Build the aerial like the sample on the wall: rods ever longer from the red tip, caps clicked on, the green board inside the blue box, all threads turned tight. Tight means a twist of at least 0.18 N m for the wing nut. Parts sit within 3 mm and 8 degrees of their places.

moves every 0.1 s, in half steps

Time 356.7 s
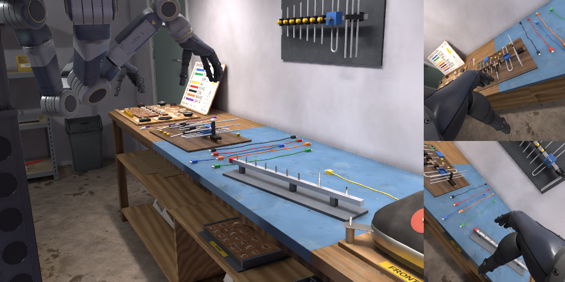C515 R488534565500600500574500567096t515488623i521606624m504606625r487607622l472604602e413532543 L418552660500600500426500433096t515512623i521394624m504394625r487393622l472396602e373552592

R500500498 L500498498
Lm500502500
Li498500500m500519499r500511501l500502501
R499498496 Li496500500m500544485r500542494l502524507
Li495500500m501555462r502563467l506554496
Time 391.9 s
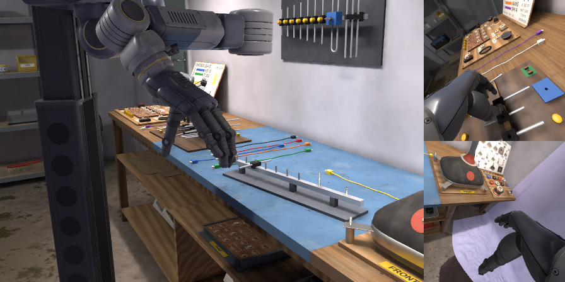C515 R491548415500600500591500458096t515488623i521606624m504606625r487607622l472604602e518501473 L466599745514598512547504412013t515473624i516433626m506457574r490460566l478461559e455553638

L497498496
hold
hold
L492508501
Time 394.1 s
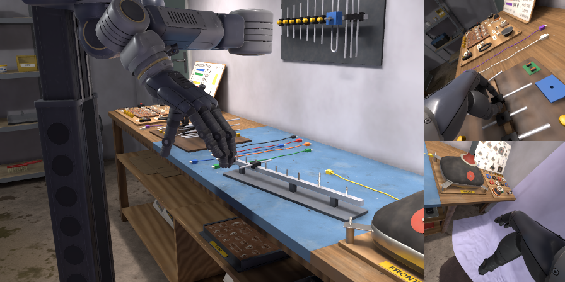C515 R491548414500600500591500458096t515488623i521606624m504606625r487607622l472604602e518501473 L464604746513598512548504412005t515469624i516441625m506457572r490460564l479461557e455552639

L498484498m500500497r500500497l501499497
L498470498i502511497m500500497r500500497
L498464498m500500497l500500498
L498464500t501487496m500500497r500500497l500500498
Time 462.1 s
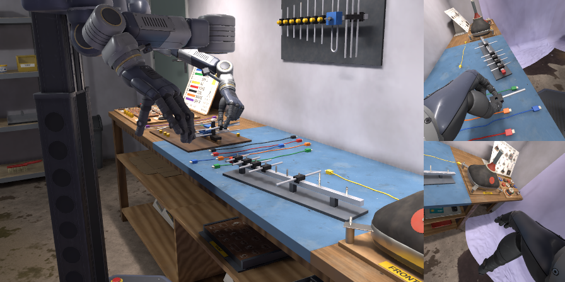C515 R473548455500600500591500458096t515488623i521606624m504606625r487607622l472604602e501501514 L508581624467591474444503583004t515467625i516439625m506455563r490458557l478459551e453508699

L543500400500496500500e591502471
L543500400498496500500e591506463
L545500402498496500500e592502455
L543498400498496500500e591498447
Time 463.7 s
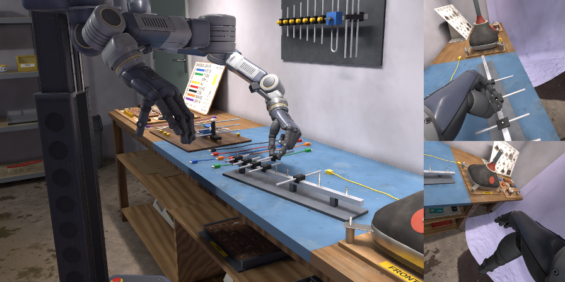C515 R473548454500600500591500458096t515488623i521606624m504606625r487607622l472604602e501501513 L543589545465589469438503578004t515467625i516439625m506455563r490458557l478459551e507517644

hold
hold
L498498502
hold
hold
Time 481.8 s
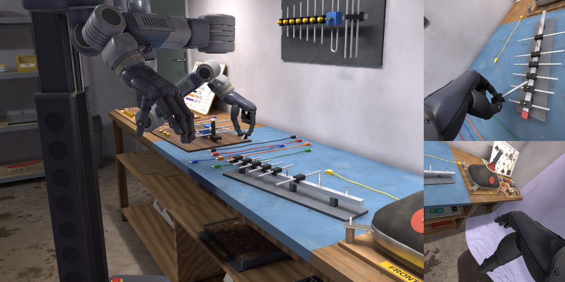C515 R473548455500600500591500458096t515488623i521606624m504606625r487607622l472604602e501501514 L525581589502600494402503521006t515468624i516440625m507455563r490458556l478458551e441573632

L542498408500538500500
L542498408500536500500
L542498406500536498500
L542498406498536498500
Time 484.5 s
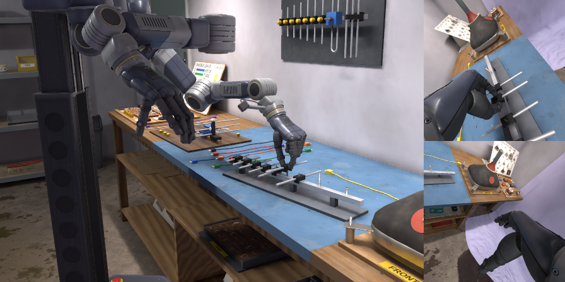C515 R473548455500600500591500458096t515488623i521606624m504606625r487607622l472604602e501501513 L550593537500600495440504580006t515468624i516440626m507455563r490458556l478458551e488553622

L498508502
L498512500
L498516500
L498518502
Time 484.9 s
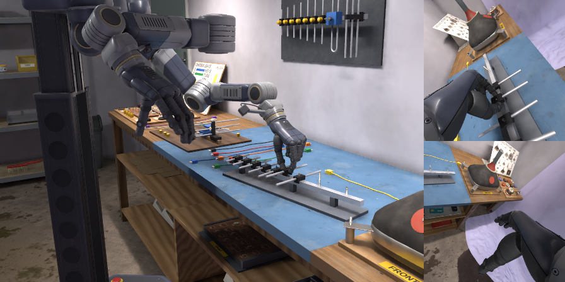C515 R473548455500600500591500458096t515488623i521606624m504606625r487607622l472604602e501501513 L550596536500600495440504580006t515468624i516440626m507455563r490458556l478458551e487554622

L498516502t502489497i502510497r500499500e500498502
L498510502
L498502502
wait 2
Lt501495498i501505498
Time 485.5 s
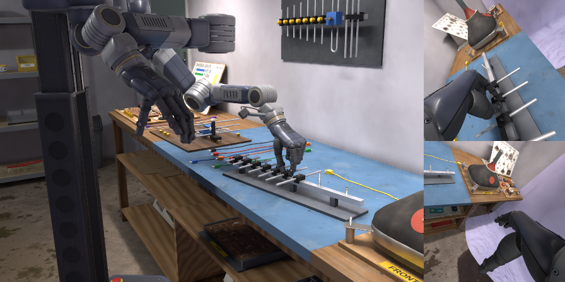C515 R473548455500600500591500458096t515488623i521606624m504606625r487607622l472604602e501501514 L550598537501600495440504580006t516468624i516440626m507455563r490457556l478458551e487553622

Lt500501500i500501500
Lt500502500i500499500
Lt500503500i500498500
Lt500504500i500497499
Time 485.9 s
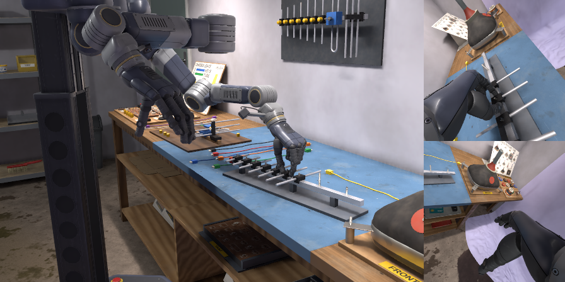C515 R473548455500600500591500458096t515488623i521606624m504606625r487607622l472604602e501501513 L550598536500600495440504580008t515469624i516438626m507455563r490457556l478458551e487553622

Lt500506500i499494499m500500502r500501502l500501501
Lt500507501i499495500m500502507r500500504l501503503
Li499497500m500502507r500501504l500502504
L498484502t500506501m499501507r500503505l501501506
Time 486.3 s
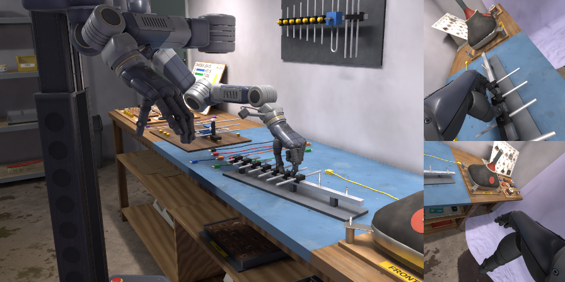C515 R473548454500600500591500458096t515488623i521606624m504606625r487607622l472604602e501501513 L550598536500600495440504580014t515473624i515432625m507457568r490457560l478460554e487553622

L498458502m499500505r500503504l500501505
L496434515500494498500t500499500m500500503r500501504
L488426538500488498500t500497500m500500502r500500502l500500502
L480440564500482500500m500500502r500500502
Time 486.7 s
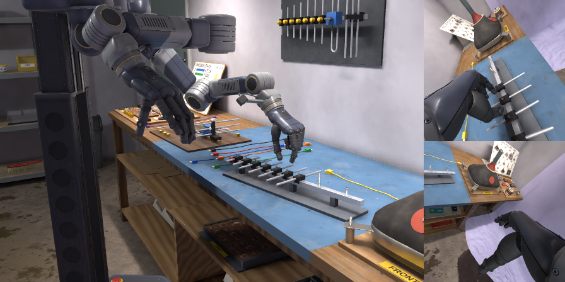C515 R473548454500600501591501458096t515488623i521606624m504606625r487607622l472604602e501501513 L549586540502600495437505577016t515476624i515432625m506457573r490460564l478461559e487553625

L476464589500474500500t500498500r500500502
L472486604500468502500e447538551
L469496608502466502500e437540547
L469500610502466500500e427540536
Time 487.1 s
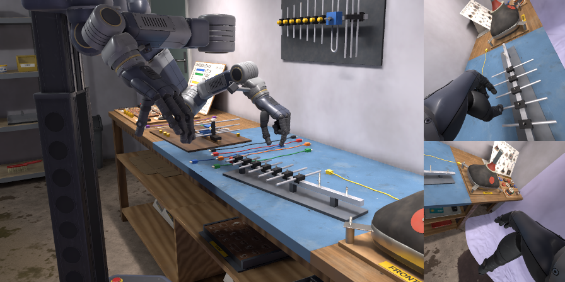C515 R473548455500600500591500458096t515488623i521606624m504606625r487607622l472604602e501501513 L543581561503600495421505561014t516474625i515432625m506457574r490460566l478461559e476562635

L469500610502466500500
L469500610502466502500
L469502608500466502500
L469502608500468502500
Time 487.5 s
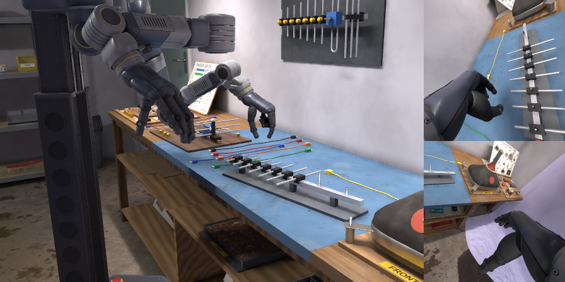C515 R473548455500600500591500458096t515488623i521606624m504606625r487607622l472604602e501501514 L537581584504600496408505539014t516474625i515432625m506457574r490460566l478461559e457570639

L469500610502468502500
L469500610502466500500
L469502608502466500500
L469502610502466502500
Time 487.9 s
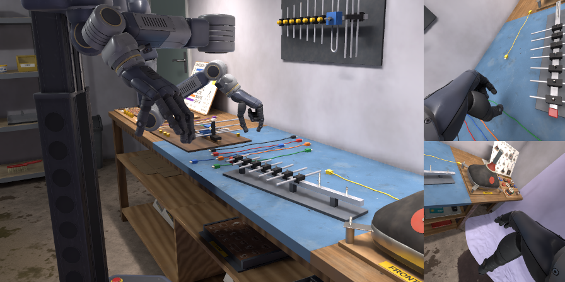C515 R473548455500600500591500458096t515488623i521606624m504606625r487607622l472604602e501501514 L531581608505600497401505515014t516474625i515432625m506457574r490460566l478461559e440573633

L469502610502466502500
L469500610502466502500
L469500608502466500500
L471500608502466500500
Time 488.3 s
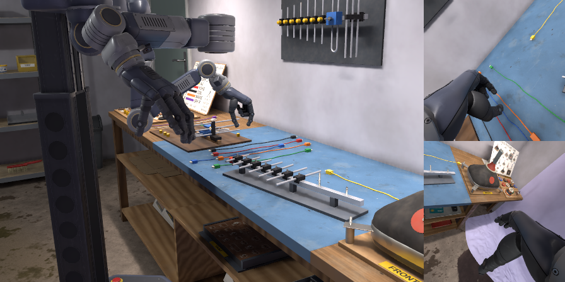C515 R473548455500600500591500458096t515488623i521606624m504606625r487607622l472604602e501501514 L524581632505600499401505489014t516474625i515432625m506457574r490460566l478461559e431573626

L471500608502468502500
L469500608500468502500
L469500608500466500500
L471500608502466500500
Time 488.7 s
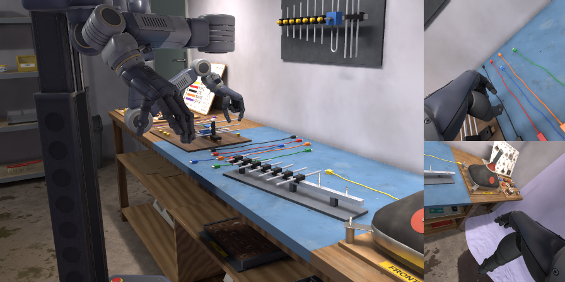C515 R473548455500600500591500458096t515488623i521606624m504606625r487607622l472604602e501501514 L518581655505600500406504465014t516474625i515432625m506457574r490460566l478461559e431573623

L471500608502466500500
L469498608502466500500
L469498608500466500500
L471498608500466500500
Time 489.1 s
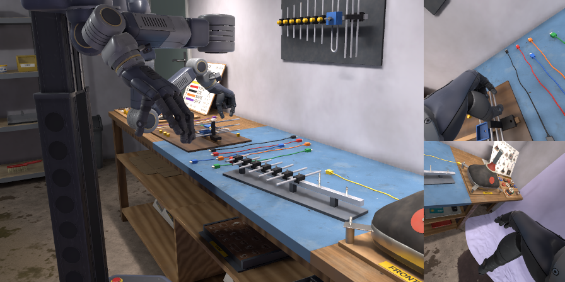C515 R473548455500600500591500458096t515488623i521606624m504606625r487607622l472604602e501501514 L511581679504600502418505442014t516474625i515432625m506457574r490460566l478461559e435574627

L470500606502466500500
L470500606502466502500e517498546
L469498608502466502500
L469498608502466500500
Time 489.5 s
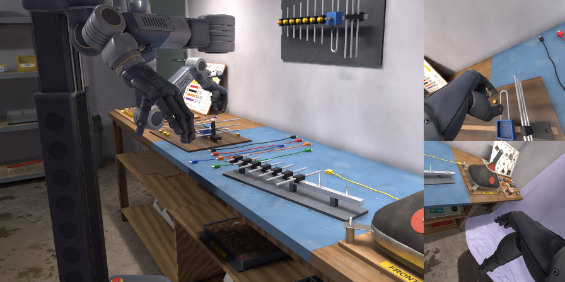C515 R473548455500600500591500458096t515488623i521606624m504606625r487607622l472604602e501501514 L505581703503600503436504423014t516474625i515432625m506457574r490460566l478461559e439573637

L470500606500468500500
L470502606500468500500
L470502604502466500500
L472516594502470500500
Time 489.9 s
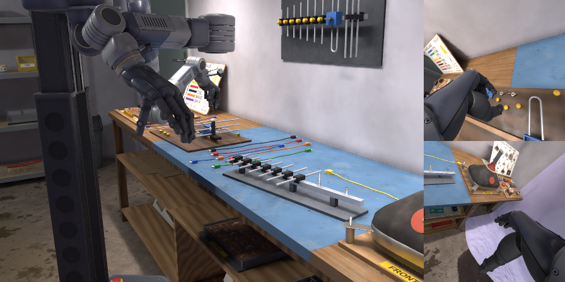C515 R473548455500600500591500458096t515488623i521606624m504606625r487607622l472604602e501501514 L499582726502600503457504410014t516474625i515432625m506457574r490460566l478461559e444570648

L476534579502474500500
L483552557502482500500
L491564534502490500500
L494568515502494500500
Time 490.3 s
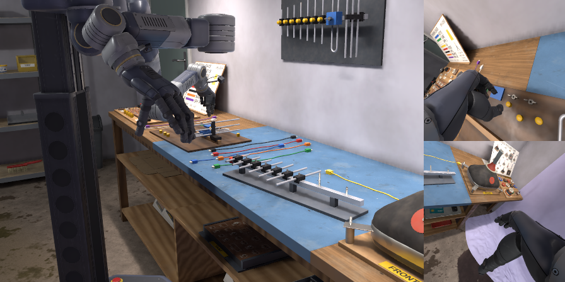C515 R473548455500600500591500458096t515488623i521606624m504606625r487607622l472604602e501501514 L495592740502600504470504405014t516474625i515432625m506457574r490460566l478461559e446569652

L496564503
L500544498
L499520496
hold
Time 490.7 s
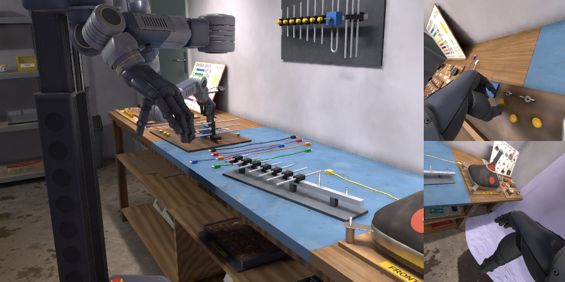C515 R473548455500600500591500458096t515488623i521606624m504606625r487607622l472604602e501501514 L495602740502600504471504404014t516474625i515432625m506457574r490460566l478461559e445570649

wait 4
L498498498
hold
L498500498
hold
hold
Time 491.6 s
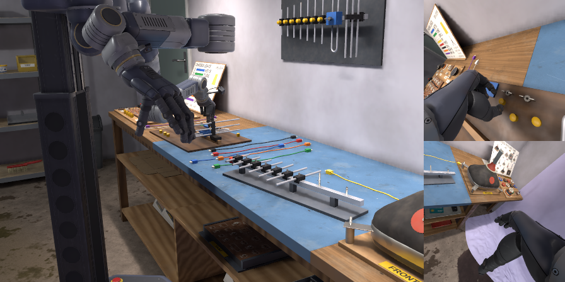C515 R473548455500600500591500458096t515488623i521606624m504606625r487607622l472604602e501501514 L495602740502600504471505404014t516474625i515432625m506457574r490460566l478461559e445570649

L500508498
L500520498
L500526498
L498524498
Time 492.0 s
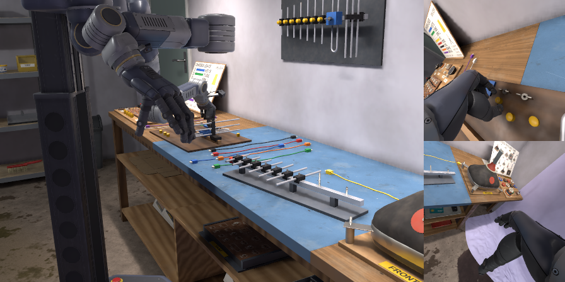C515 R473548455500600500591500458096t515488623i521606624m504606625r487607622l472604602e501501514 L495607739502600504471505404014t516474625i515432625m506457574r490460566l478461559e444570648

L498512498
hold
hold
Lt499495500i500504500
hold
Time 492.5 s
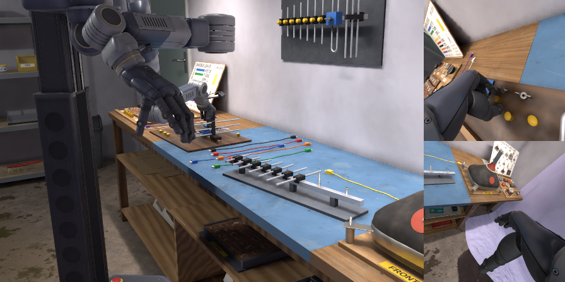C515 R473548455500600500591500458096t515488623i521606624m504606625r487607622l472604602e501501514 L495608739502600504471505404011t515472625i515434625m506457574r490460566l478461559e444570647

L498500500t500495500i500504500
Lt500495500i500504500
Lt500495500i500504500
Lt500495500i500504500
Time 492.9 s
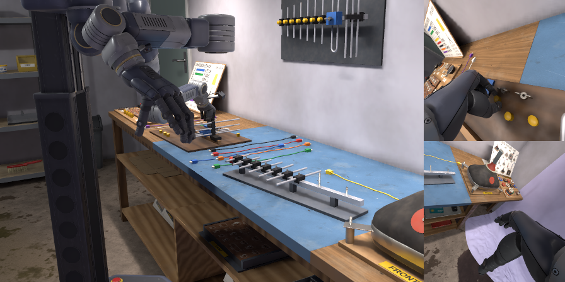C515 R473548455500600500591500458096t515488623i521606624m504606625r487607622l472604602e501501514 L495608739502600504471505404004t515466625i515438625m506457574r490460566l478461559e444570647

Lt500495500i501505500
Lt500497499i500503499
Lt501493497i501507497m500500498r500500498l501500499
Lt501488496i502511496m500500497r500500497l501500497
L498490500t501488496m500500497e495498507
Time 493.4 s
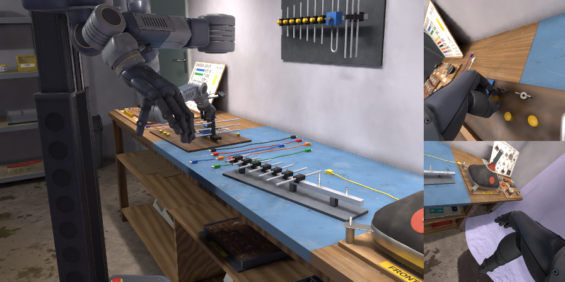C515 R473548455500600500591500458096t515488623i521606624m504606625r487607622l472604602e501501514 L495608739502600504471505404002t515465624i516440625m506457573r490460565l479461558e444570647

L498476500m500500497r500500497
L498466500m500500497r500500497l500500498
L500464498m500500497l501500498
L500472498m500500497r500500497l501499498
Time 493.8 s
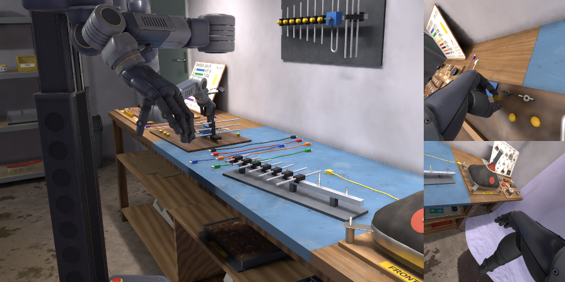C515 R473548455500600500591500458096t515488623i521606624m504606625r487607622l472604602e501501514 L495602739502600504471505404001t515464624i516440625m506457569r490460561l479461555e444570649

L498486500m500500497l500499498
Lt501490497m500500497r500499497l500500498
Lm500500497l500500498
hold
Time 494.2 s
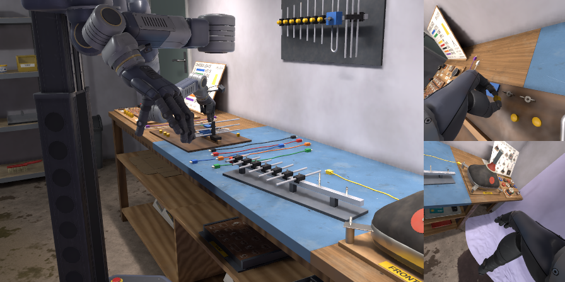C515 R473548455500600500591500458096t515488623i521606624m504606625r487607622l472604602e501501514 L495600740502600504471505404001t515464624i516440625m507456565r491459558l479460552e444570649

L498484498m500499498r499499498l500499499
L499458496
L502434488500502500500
L504422473500504500500m500499499r500498499l500499499
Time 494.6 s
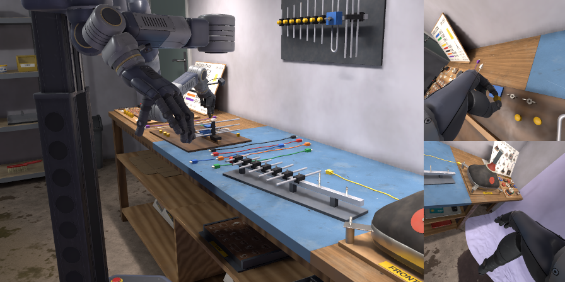C515 R473548455500600500591500458096t515488623i521606624m504606625r487607622l472604602e501501514 L496590738502600505470505405002t515464624i516440625m507455564r490459556l478459552e445569651

L508428450500508500500
L512450423498512502500
L517474404498514502500
L518488396498514500500
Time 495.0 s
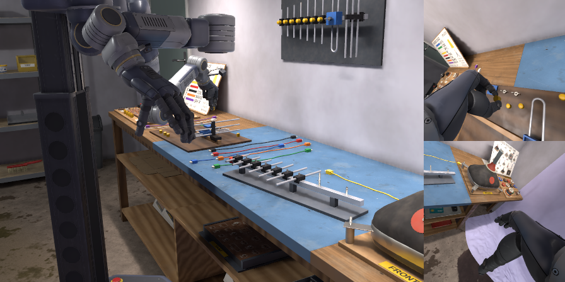C515 R473548455500600500591500458096t515488623i521606624m504606625r487607622l472604602e501501514 L499581721502600505462505408002t515464624i516440625m507455563r490457556l478458551e444571646

L519498394498516500500
L519500394500516500500
L519500394500516500500
L517500394498516500500
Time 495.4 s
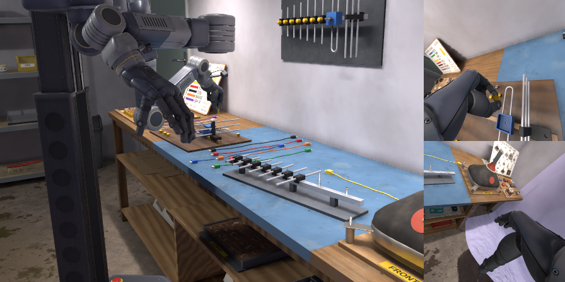C515 R473548455500600500591500458096t515488623i521606624m504606625r487607622l472604602e501501514 L503581697502600505451505413002t515464624i516440625m507455563r490457556l478458551e439573633

L519500394498516500500
L519500394498516500500
L517502394498516500500
L518502396498516500500
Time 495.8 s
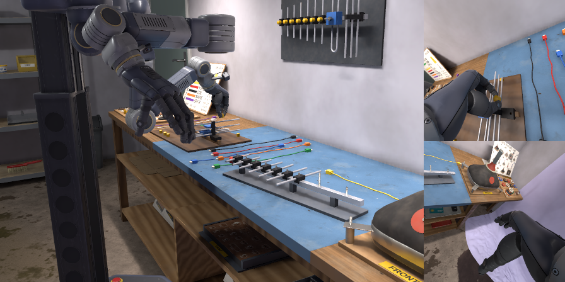C515 R473548455500600500591500458096t515488623i521606624m504606625r487607622l472604602e501501514 L508581674502600504441504419002t515464624i516440625m507455563r490457556l478458551e432574625

L520500396498516500500
L520500396498514500500
L518500396500514500500
L518500396500516500500
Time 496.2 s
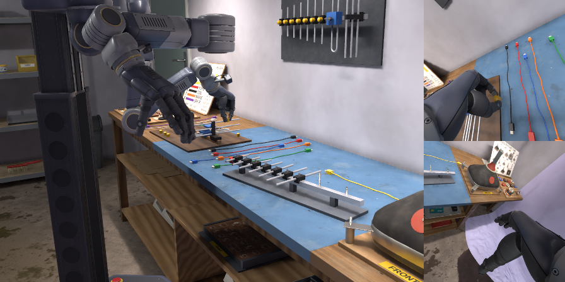C515 R473548455500600500591500458096t515488623i521606624m504606625r487607622l472604602e501501514 L512581651503600504433505426002t515464624i516440625m507455563r490457556l478458551e428573623

L520500396498516500500
L520500396498516500500
L520500396498516500500
L518500396498516500500
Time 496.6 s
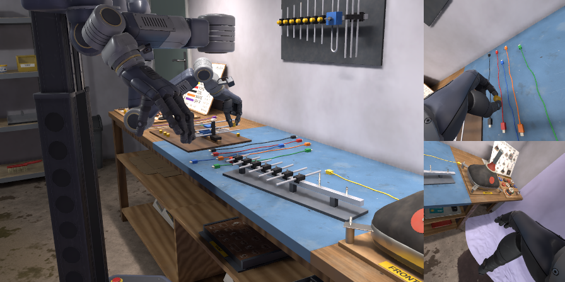C515 R473548455500600500591500458096t515488623i521606624m504606625r487607622l472604602e501501514 L517581628503600503424504435002t515464624i516440625m507455563r490457556l478458551e431574627

L518500396500516500500e565500538
L520498396500516500500e583494539
L518500400498514502500
L520500396498516502500t502490497i501510497
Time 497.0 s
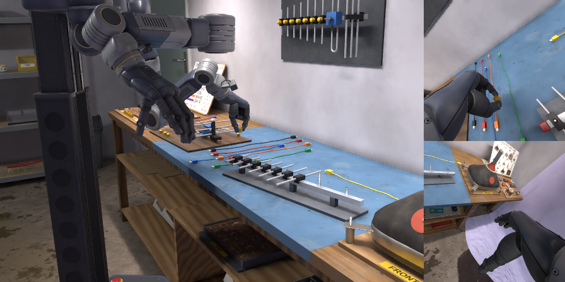C515 R473548455500600500591500458096t515488623i521606624m504606625r487607622l472604602e501501514 L521581605503600503417504444002t515464624i516440625m507455563r490457556l478458551e447572635

L520498396498516500500
L518498396498516500500
L518498396498516500500
L520498396498516500500
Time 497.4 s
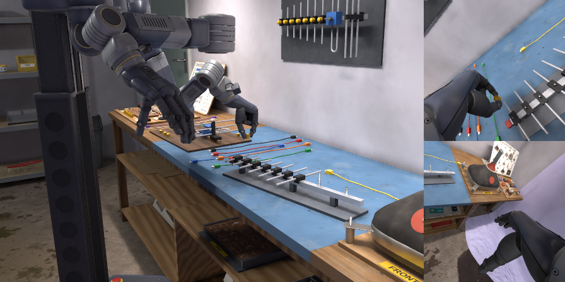C515 R473548455500600500591500458096t515488623i521606624m504606625r487607622l472604602e501501514 L526581581503600503411504454002t517464624i516440625m507455563r490457556l478458551e466567631

L518504400498516500500
L518516408498514500500e548474458
L513530429498510500500e528482471
L506544463498506498500
